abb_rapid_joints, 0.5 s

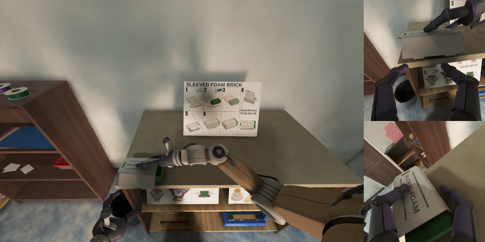R joints 24 14 -26 92 -46 -23 154, 484 -15 50, 49 76 -42, 57 -65 -51, 66, tips 0 -42 146, 0 41 146. L joints 17 31 -86 116 53 -33 103, 381 72 23, 84 -42 -34, -46 -89 -2, 71, tips 0 44 146, 0 -43 147. Torso joints 486. Base. Camera 102 -31 549, 73 -29 -62, -36 -93 0
T_ROB_R: MoveAbsJ [24.3,14.4,-26.3,91.7,-46.0,-22.9,154.5], vmax, fine, tool0;
T_ROB_R: g_MoveTo 66.5;
T_ROB_R: Set_thumb [0.0,-42.2,145.8];
T_ROB_R: Set_index [0.0,40.9,146.4];
T_ROB_L: MoveAbsJ [17.3,30.8,-86.2,116.4,53.2,-32.7,102.5], vmax, fine, tool0;
T_ROB_L: g_MoveTo 70.5;
T_ROB_L: Set_thumb [0.0,44.1,145.7];
T_ROB_L: Set_index [0.0,-43.1,146.9];
Set_torso [486.4];
Set_base [0.0,0.0,0.0];

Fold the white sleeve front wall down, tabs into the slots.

T_ROB_R: MoveAbsJ [24.3,14.4,-26.4,91.6,-45.9,-22.9,154.3], vmax, fine, tool0;
T_ROB_R: g_MoveTo 64.9;
T_ROB_R: Set_thumb [0.0,-40.2,145.8];
T_ROB_R: Set_index [0.0,41.5,146.3];
T_ROB_L: MoveAbsJ [12.9,19.5,-83.0,123.0,66.9,-44.3,81.4], vmax, fine, tool0;
T_ROB_L: g_MoveTo 70.9;
T_ROB_L: Set_thumb [0.0,44.4,145.7];
T_ROB_L: Set_index [0.0,-43.8,146.9];
